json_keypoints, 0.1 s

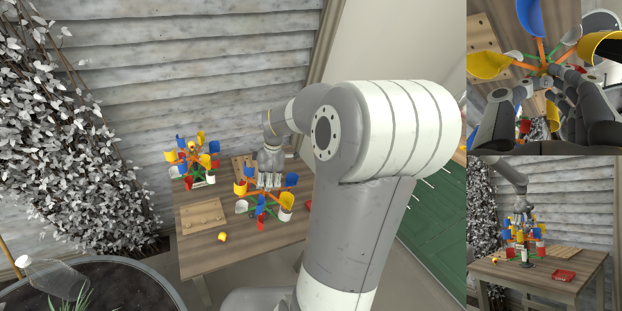R 524 2 237, 0 0 -100, -100 7 0, 24, tips 0 -21 176, 30 15 176, 0 26 179, -30 13 176. Base. Camera 23 154 841, 74 -3 -68, -4 -100 0
{"arm": {"points": [523.8, 1.5, 356.8, 545.8, 0.4, 236.8, 501.7, 3.6, 236.8], "thumb": [0.0, -21.0, 175.9], "index": [30.3, 14.6, 176.1], "middle": [0.0, 26.5, 179.1], "ring": [-30.3, 13.0, 176.3]}, "base": [0.0, 0.0, 0.000]}

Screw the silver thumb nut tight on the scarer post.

{"arm": {"points": [523.5, -0.5, 357.0, 538.2, -1.0, 237.0, 508.9, 0.9, 237.0], "thumb": [0.0, -16.8, 174.8], "index": [30.3, 13.4, 176.0], "middle": [0.0, 21.0, 178.2], "ring": [-30.3, 11.8, 176.2]}, "base": [-0.1, 0.0, 0.000]}
